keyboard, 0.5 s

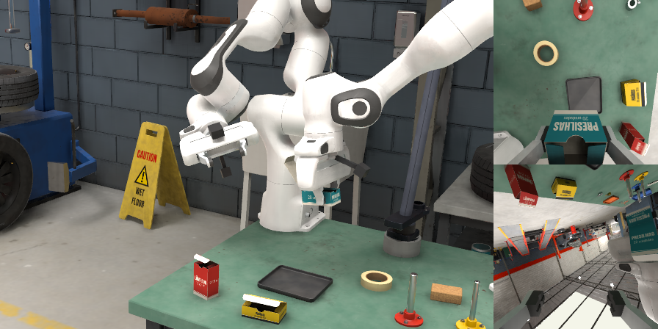R -36 437 1572, 31 26 -91, 93 -29 23, 72. L 205 496 1466, 11 99 -11, -57 -3 -82, 46. Camera 1525, 1 28 96, 100 -3 0

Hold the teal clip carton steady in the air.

R> d80 r51 s66 k32 q14 x3 L> a40 r105 s52 k3 e12 l5 x10
